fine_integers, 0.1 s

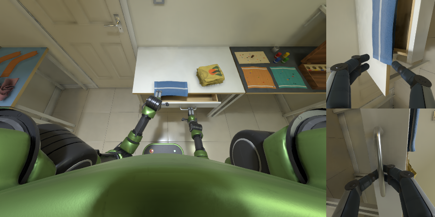R 490 -241 696, 98 0 -19, 19 0 98, 0, tips 0 -5 143, 12 3 144, -12 3 144. L 520 30 870, 84 -12 -53, -53 7 -85, 50, tips 0 34 145, 12 -33 147, -12 -33 147. Base. Head 0 66. Camera 94 -1 1602, 40 0 -91, 0 -100 0
49039,-24060,69553,13491,13495,11150,0,0,-495,14322,1152,306,14434,-1151,323,14448,52036,2954,87034,-15113,17400,-9613,4964,0,3392,14546,1152,-3275,14697,-1151,-3288,14662,0,0,0,-14,11517

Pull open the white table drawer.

45409,-23974,69684,13487,13491,11145,0,0,1508,13088,1152,-1221,13550,-1152,-1159,13615,51975,2963,87085,-15111,17392,-9620,4973,0,3417,14549,1151,-3240,14691,-1152,-3253,14656,0,-2,0,-11,11517
